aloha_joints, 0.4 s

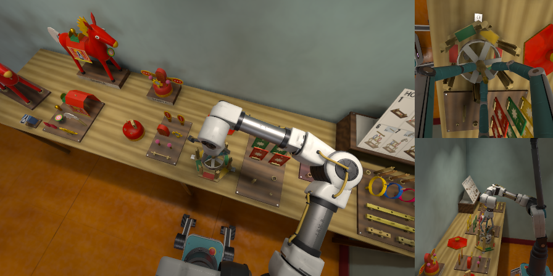R joints 118 20 -89 101 -85 92 -70, 523 48 152, 15 0 -99, 86 -50 13, 33, tips 0 -22 199, 20 11 200, -20 12 199. Torso joints 176. Base. Camera 247 9 935, 40 10 -91, 23 -97 0
[2.059, 0.356, -1.547, 1.758, -1.476, 1.611, -1.220, 0.19, 0.000, -0.022, 0.199, 0.020, 0.011, 0.200, -0.020, 0.012, 0.199, 0.176, 0.000, 0.000, 0.000]

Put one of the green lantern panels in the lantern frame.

[2.119, 0.472, -1.461, 1.705, -1.359, 1.675, -1.295, 0.10, 0.000, -0.017, 0.198, 0.013, 0.008, 0.198, -0.014, 0.008, 0.197, 0.175, 0.000, 0.000, 0.000]
